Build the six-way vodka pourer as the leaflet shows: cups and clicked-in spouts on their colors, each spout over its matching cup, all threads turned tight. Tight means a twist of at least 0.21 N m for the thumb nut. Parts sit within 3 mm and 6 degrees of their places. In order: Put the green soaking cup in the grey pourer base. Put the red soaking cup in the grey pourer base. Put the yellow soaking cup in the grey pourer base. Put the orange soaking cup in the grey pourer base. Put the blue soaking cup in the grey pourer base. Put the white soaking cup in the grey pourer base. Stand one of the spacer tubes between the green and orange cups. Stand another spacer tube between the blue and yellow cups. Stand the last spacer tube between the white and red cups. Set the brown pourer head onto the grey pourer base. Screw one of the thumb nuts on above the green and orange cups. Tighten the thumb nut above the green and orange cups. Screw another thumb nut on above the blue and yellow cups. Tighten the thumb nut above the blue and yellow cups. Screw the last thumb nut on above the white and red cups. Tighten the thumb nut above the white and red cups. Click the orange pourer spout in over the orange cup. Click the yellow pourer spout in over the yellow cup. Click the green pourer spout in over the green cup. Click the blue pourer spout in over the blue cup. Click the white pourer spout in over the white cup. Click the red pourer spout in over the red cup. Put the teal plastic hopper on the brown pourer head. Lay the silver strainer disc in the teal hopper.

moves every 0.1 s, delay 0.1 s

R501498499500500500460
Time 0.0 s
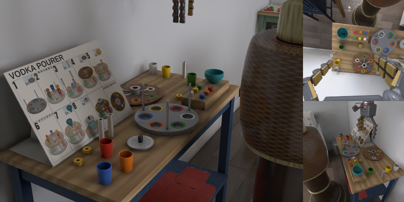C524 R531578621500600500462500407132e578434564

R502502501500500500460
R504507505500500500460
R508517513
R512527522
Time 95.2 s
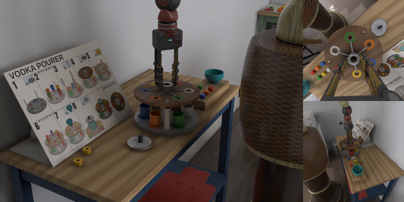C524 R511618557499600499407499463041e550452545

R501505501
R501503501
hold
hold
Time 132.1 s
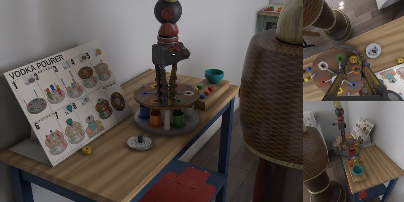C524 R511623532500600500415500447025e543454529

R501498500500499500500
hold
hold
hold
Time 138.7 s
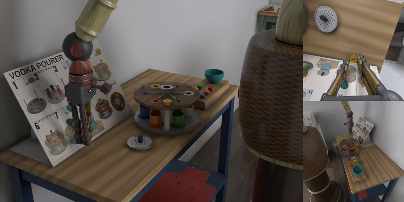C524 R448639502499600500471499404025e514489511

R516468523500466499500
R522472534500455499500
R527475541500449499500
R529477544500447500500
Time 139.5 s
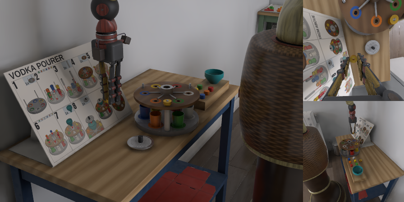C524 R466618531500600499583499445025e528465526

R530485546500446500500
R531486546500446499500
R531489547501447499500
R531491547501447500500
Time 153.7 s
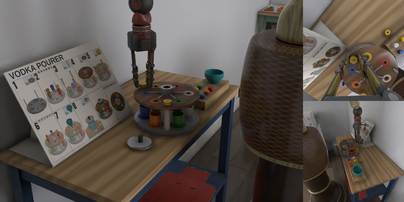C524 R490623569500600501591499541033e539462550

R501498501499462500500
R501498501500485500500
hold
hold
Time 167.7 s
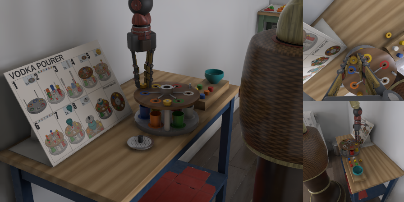C524 R490623569501600501593499538025e538462551

R501499500500524500500
R501499500500547500500
R501499500500559500500
R501499500500560500500
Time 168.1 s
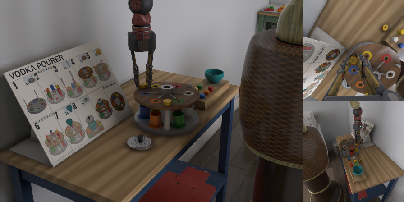C524 R490623569501600500600499507025e538462551

R501499500500560500500
R501499500500560500500
R501499500500560500500
R501499500501560500500
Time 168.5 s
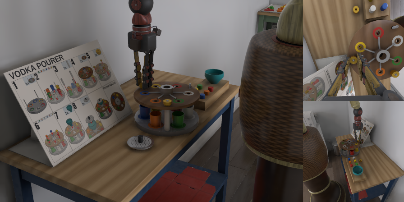C524 R490623570500600499572499430025e538462551

R501499501501560500500
R501499501500558500500
R501499501500549500500
R501499501500538500500
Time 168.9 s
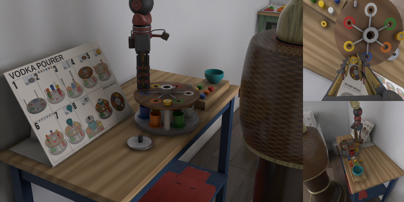C524 R491623569500600499487500401025e538462551

R501499501500532500500
R501499501500531500500
R501499501501531500500
R501499501501529500500
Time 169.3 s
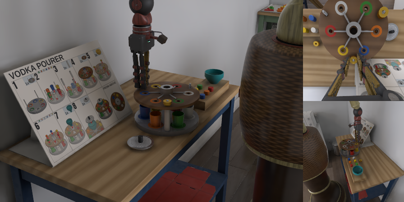C524 R491623569500600499443499418025e538462551

R501499502500523501500
R501498501500495500500
hold
hold
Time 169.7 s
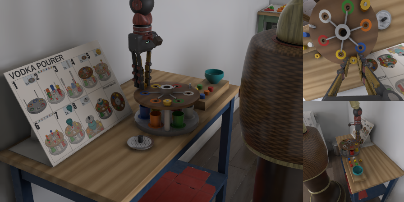C524 R491623569501600500433500426025e538462551

hold
hold
R501498501500520501500
R501498501501541501500
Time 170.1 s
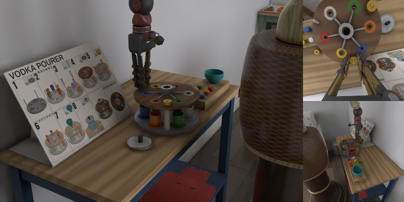C524 R491623569500600499428500431025e538462551

R501498502501552501500
R501498502501554500500
R501498500500555500504
R501498500500551500490
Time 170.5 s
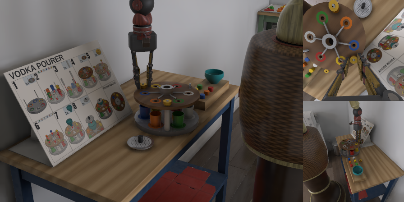C524 R490623569500600500400500498026e538462551

R501498501501533501500
R502498502
R502498501500504500500
hold
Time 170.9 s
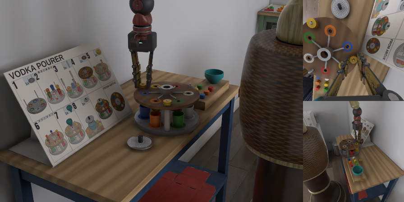C524 R491623569500600501404499526025e538462551

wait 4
R501498500
R501498499
hold
hold
R501498499500500500515
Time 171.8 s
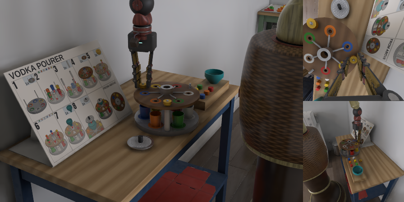C524 R491623569500600501404500527025e538462551

R501497499
hold
hold
hold
R502498501
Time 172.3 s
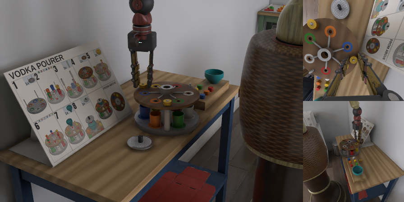C524 R490623569500600501404500527037e538461550

R501493501
R502485501
R503476502500497500500
R508471506500492500500
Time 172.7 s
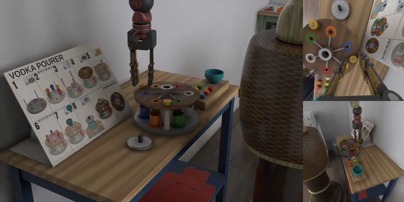C524 R490619569500600501404499526040e541458550

R516474516500485500500
R527483526499478500500
R534493534499473499500
R537499538500471500500
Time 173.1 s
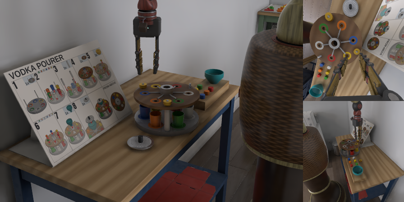C524 R496611575499600501400499507040e548452552

R538505538500470500500
R538510537500469500500
R536516535501469499500
R534522534501470499500
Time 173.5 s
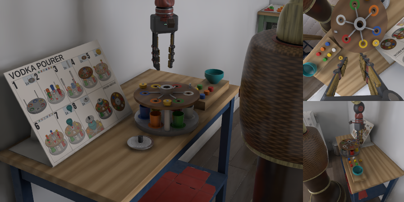C524 R511613591499600499406499465040e555452562

R530529530501470500500
R527536526501469500500
R520540518501471500500
R512540511501474500500
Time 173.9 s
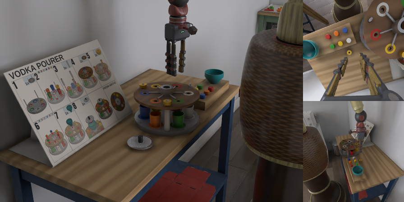C524 R524625604499600499430499429040e557460574

R506531504501483500500
R502519500501491500500
R500507499
hold
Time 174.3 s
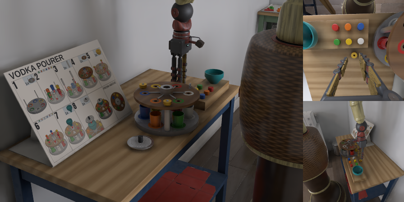C524 R527638607499600500450499413040e554471581

hold
R501499499
hold
R500500498
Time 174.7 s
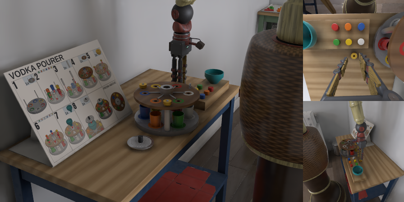C524 R527639607499600500451500413040e553471581

hold
R500499498
hold
hold
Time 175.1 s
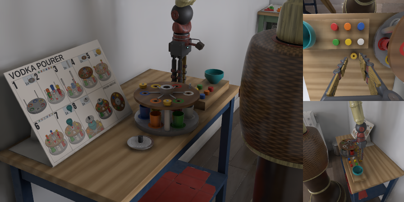C524 R527639607500600500451500413040e553472581

hold
R500504499
R499510499
R500517499
R500520499500500500483
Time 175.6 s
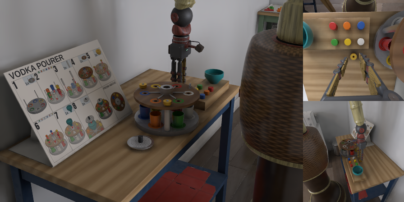C524 R526644607500600500451500413040e551475583

R501517499
R500510499
R501503499
R501500499
